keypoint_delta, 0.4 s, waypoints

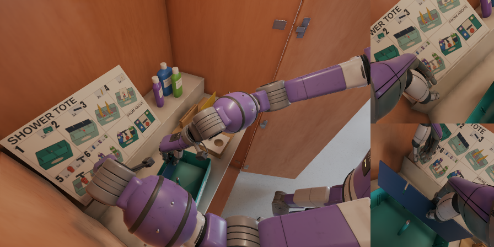R -82 526 302, -8 99 -7, -97 -6 23, 0, tips 15 40 125, 22 54 127, 4 53 124, -13 49 122. L -236 495 237, -6 100 6, 69 9 -72, 16, tips 15 -32 125, 21 -62 125, 4 -62 125, -12 -63 122. Base. Camera 697, -5 74 67, 100 7 0

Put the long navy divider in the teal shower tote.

R498509504506499497497499499t502517494i499488496m500499499r501497498 L500500500503500497497499503t500500500i500500500m500500500
